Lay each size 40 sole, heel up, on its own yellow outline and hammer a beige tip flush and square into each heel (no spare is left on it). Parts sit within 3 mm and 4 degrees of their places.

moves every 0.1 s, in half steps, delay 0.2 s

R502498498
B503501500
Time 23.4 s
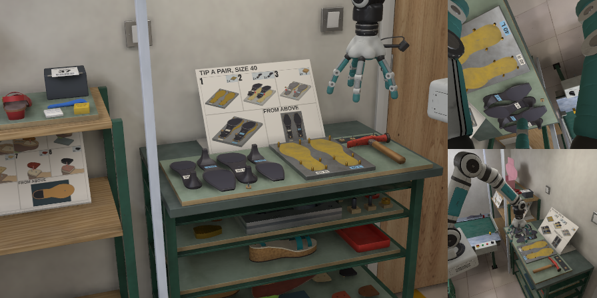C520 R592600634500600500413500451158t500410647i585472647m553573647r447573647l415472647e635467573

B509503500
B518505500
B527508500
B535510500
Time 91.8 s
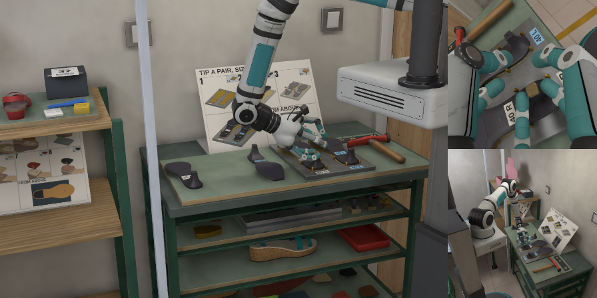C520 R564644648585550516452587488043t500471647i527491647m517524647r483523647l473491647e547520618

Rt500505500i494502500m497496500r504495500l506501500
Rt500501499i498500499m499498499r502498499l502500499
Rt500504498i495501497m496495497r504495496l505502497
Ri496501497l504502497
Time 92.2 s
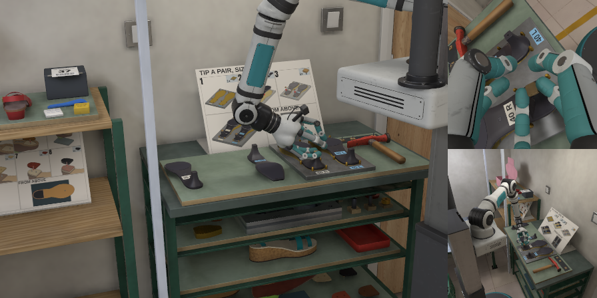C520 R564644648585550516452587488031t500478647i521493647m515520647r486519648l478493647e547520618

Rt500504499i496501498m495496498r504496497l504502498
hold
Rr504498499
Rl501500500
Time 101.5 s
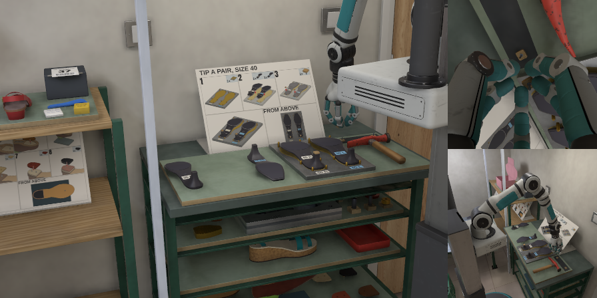C520 R591647711510597521415520451023t500482645i517494645m512515646r487516646l482494645e599497647

R454498471514486492500
R452498471516486491500
R450496471518484491500
R449496470518484491500
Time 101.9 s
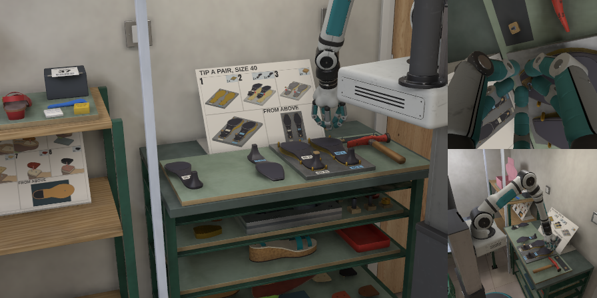C520 R581646706513594533422530445023t500482645i517494645m512515646r487516646l482494645e590496643

R443496469518482489500
R422496459525474484500
R406496448532470481500
R399496443534468482500
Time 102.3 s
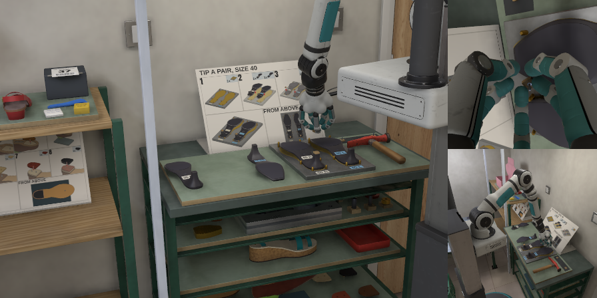C520 R568645700515587547433544440023t500482645i517494645m512515646r487516646l482494645e578497637

R399496443532468481500
R401496443532468481500
R400496445532466481500
R400496445534466482500
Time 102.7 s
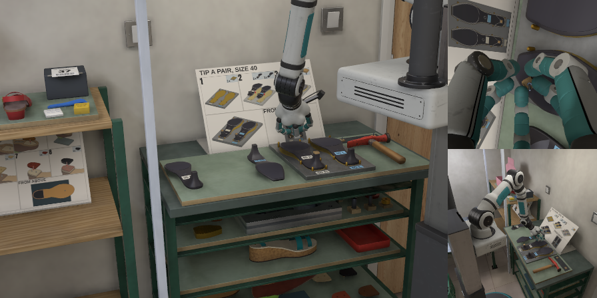C520 R546644688512570570456567440023t500482645i517494645m512515646r487516646l482494645e559503624

R402496446534468482500
R402496446532468479500
R402496446532468479500
R404498448532468481500
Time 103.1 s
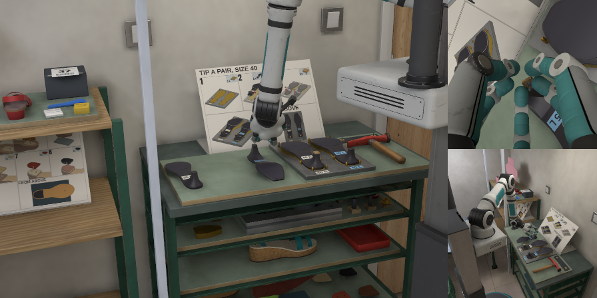C520 R524643677502550587481585451023t500482645i517494645m512515646r487516646l482494645e545514609

R415506452529470485500
R441528467520478489500
R469546482511488494500
R489548494
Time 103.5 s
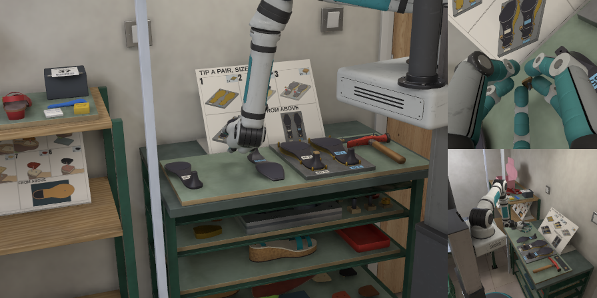C520 R503644666487531594502595469023t500482645i517494645m512515646r487516646l482494645e537528599

R500538498502498500500
R504520499
hold
hold
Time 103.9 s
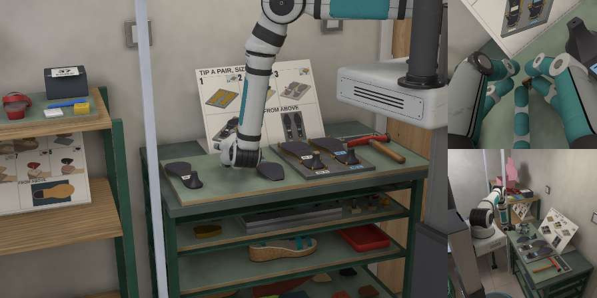C520 R501653665485527595505596473023t500482645i517494645m512515646r487516646l482494645e536537598

hold
hold
R504496501
R506496503
hold
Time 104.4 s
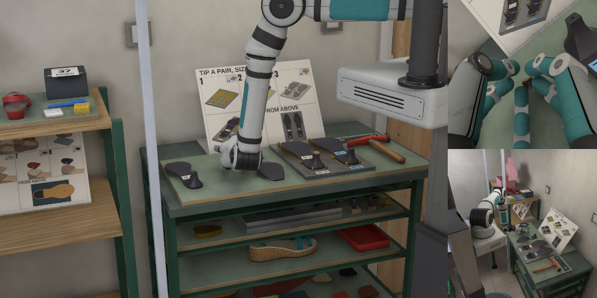C520 R501653665485528595505596473023t500482645i517494645m512515646r487516646l482494645e536537599

hold
hold
R502500480
R503500460t500496501i504499501m501503500r500503500l496499501
R507498448t500491501i509497501m504507501r496507501l491497502
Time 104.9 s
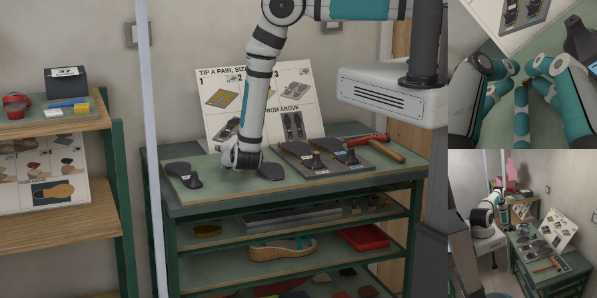C520 R501653665485528595504596473023t500482645i517494645m512515646r487516646l482494645e536537598

R510496445t500489501i511496501m506509501r495509501l489496502
R512498447i509497501m505507501r495507501
R511494453498500500500t500496500
R507478471494500499500m501502500
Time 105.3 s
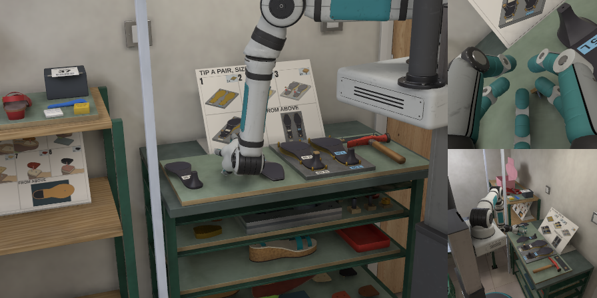C520 R502653652484528595504596473042t500471647i527491646m517523646r483523646l472491647e534536590

R506464491486500497500
R506472513468500496500
R505490529450500493500
R506500536439500489500
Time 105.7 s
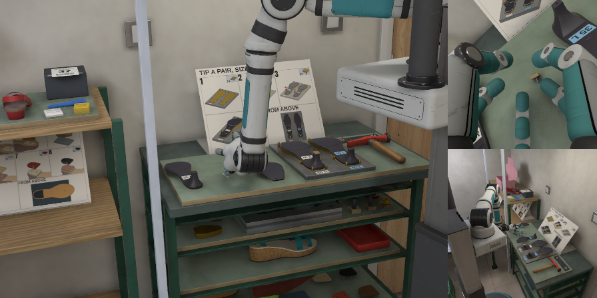C520 R503649649484535592506594465046t500469646i529490647m518525646r482525647l471490647e536525589

R508500536437500488500
R506500532443502492500
R505500529447502492500
R504500523454500494500
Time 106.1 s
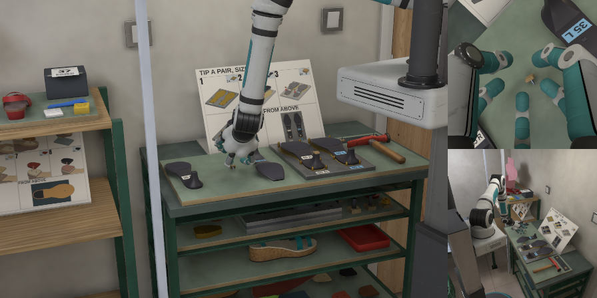C520 R504650656489572569512570430046t500469646i529490647m518525646r482525647l471490647e545508603

R503498517466498496500
R502500513474500497500
R504502509476500496500
R504502509476500496500
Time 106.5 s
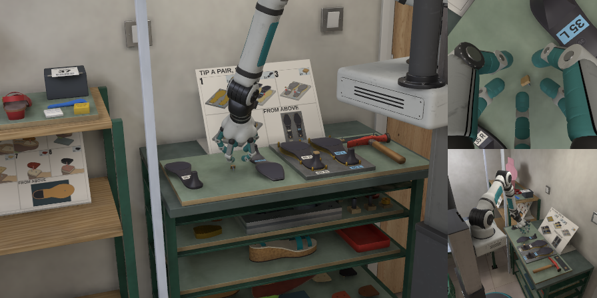C520 R505651660493589545514546412046t500469646i529490647m518525646r482525647l471490647e551504612

R504502511476500496500
R504502509476500496500
R505504505474500497500
R504504503474500497500
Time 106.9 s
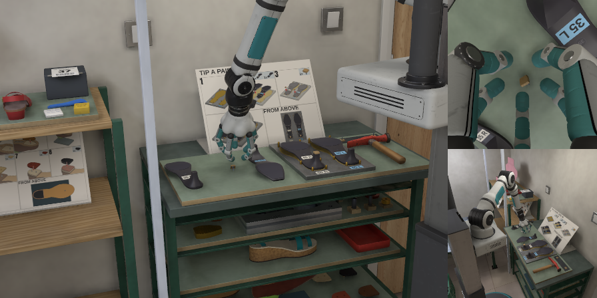C520 R505652662496596529515529406046t500469646i529490647m518525646r482525647l471490647e553505617

R502504502474498497500
R502506502474498495500
R502506500474500495500
R502502500480500498500
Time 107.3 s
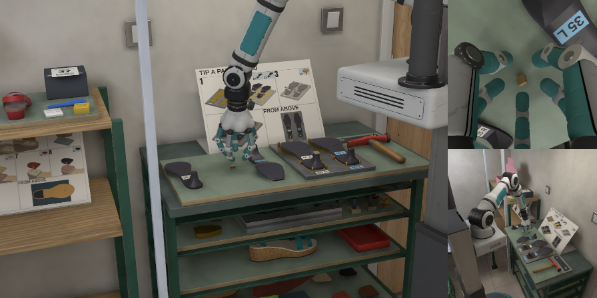C520 R505654662498599511516511402046t500469646i529490647m518525646r482525647l471490647e555509622

hold
R504498499
hold
hold
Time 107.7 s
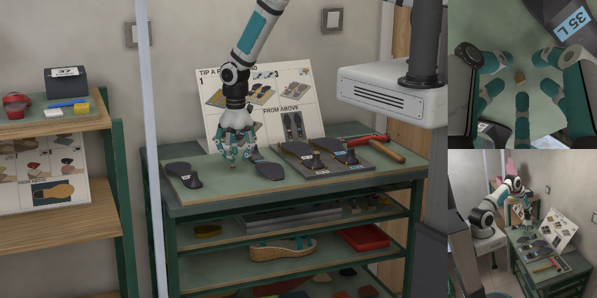C520 R505655662500600500516500401046t500469646i529490647m518525646r482525647l471490647e555511625

R487502504
R475506506
R479518502500498500500
R491524502
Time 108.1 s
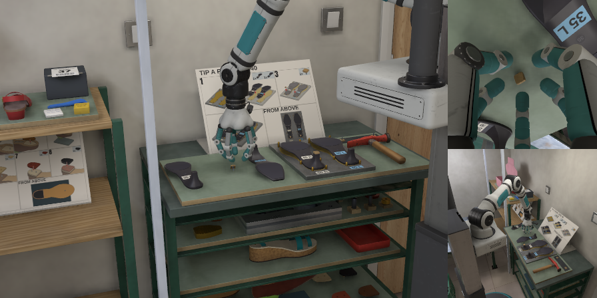C520 R503655663500600500516500401046t500469646i529490647m518525646r482525647l471490647e554514625

R500524500
R502518500
R502510498
hold
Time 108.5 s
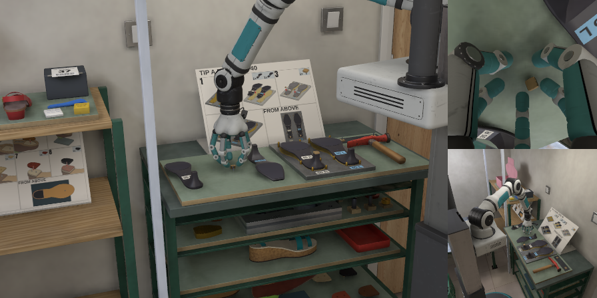C520 R501660663500600499517499401046t500469646i529490647m518525646r482525647l471490647e553519626

hold
hold
Rt500501500i498501500m499499500r501498500l502501500
Rt500505500i495502500m497496500r503496500l506502500
Rt500508500i492503500m495493500r505493500
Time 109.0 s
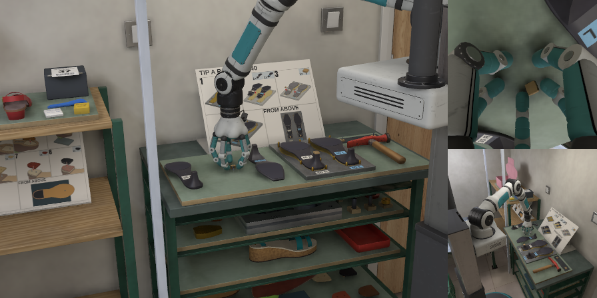C520 R500661663500600500517500401045t500470646i529491647m518525646r482525647l471490647e552519626

Rt500505500i495502500m497496500r503496500l506502500
Rt500505500i495502500m497496500r503495500l506502500
Rt500501500i498500499m499499499r502498499l502501499
Rt500503498i494502497m496495497r504495497l505502497
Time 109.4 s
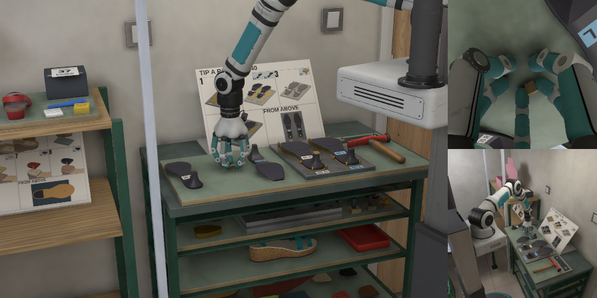C520 R500661663500600500517500401032t500477646i522493647m515519647r485519647l478493647e552519626

Rr504496497
Rt500503499i495502498m495495498r505495498l505501498
Rt500502500i497501499r505497498l503501499
hold
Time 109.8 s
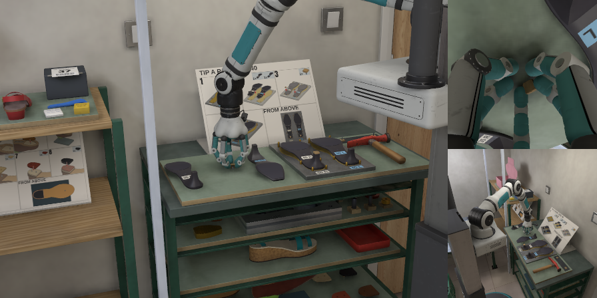C520 R500661663500600500517500401025t500480645i517495644m514515645r486515645l483495644e552519626

hold
hold
hold
hold
hold
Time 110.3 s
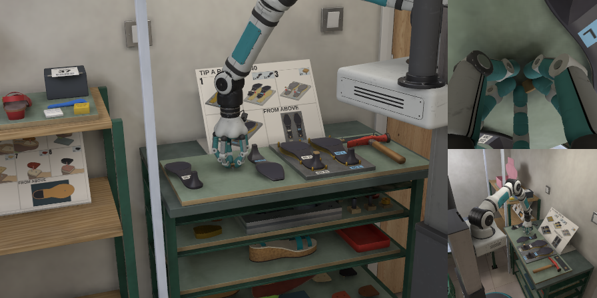C520 R500661663500600500517500401023t500481645i515495644m514514645r487514645l485495644e552519626

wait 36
R504474501
R508448499502502498500
R535436496509512494500
R565442490516524489500
R583458489523534486500
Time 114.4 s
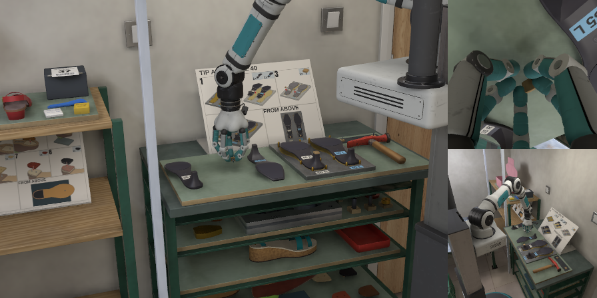C520 R503653663502600503513502401023t500481645i515495644m514514645r487514645l485495644e555511624

R592476488528538483500
R596486487530540479500
R600486488530540479500
R604486488532542479500
